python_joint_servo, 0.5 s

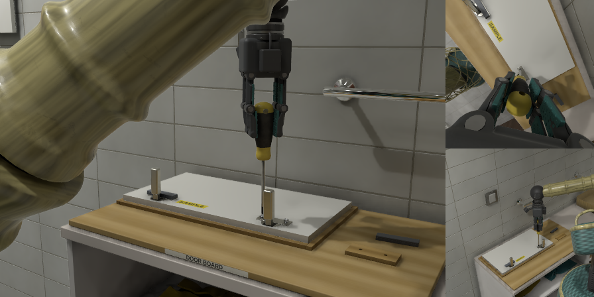R joints 155 47 34 112 -54 -78 4, 634 -307 208, 0 0 -100, 59 -81 0, 31. Torso joints 467. Camera -139 -635 344, 87 46 -21, 47 -88 0
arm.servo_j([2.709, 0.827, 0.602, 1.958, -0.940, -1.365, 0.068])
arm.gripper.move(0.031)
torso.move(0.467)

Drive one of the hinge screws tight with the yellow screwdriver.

arm.servo_j([2.593, 0.920, 0.775, 1.952, -1.023, -1.469, -0.944])
arm.gripper.move(0.021)
